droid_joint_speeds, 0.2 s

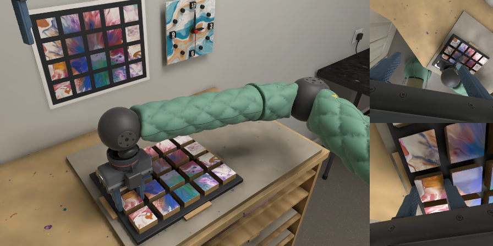R joints 88 47 -83 111 90 -95 81, 730 -189 46, 0 0 -100, -30 -95 0, 47. L joints 119 9 -92 59 -66 106 -127, 872 -68 430, 0 0 -100, 0 -100 0, 110. Torso joints 560. Camera 334 146 611, 48 -68 -56, -81 -58 1

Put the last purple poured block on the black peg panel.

[0.00, 0.00, 0.00, -0.01, 0.00, 0.00, -0.01, 0.44, 0.00, 0.00, 0.00, 0.00, 0.00, 0.00, 0.00, 0.00, 0.000]
